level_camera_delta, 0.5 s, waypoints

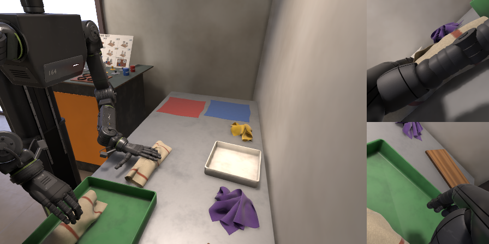R -297 451 356, -5 100 2, 97 5 -26, 81, tips 12 -11 103, 18 86 105, 3 89 105, -11 90 102, -24 88 86. L -155 588 682, 44 89 -11, -86 45 23, 81, tips 102 -1 26, 23 -122 80, 4 -129 85, -14 -120 84, -32 -104 70. Base. Camera 1383, 1 48 88, 100 -3 0

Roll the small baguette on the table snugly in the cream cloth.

R500500500t500500500i500504498m500500500r500500500l500500500 L509501498500500502500t500500500i500501501m500501500r500500500l500501502 B500500500
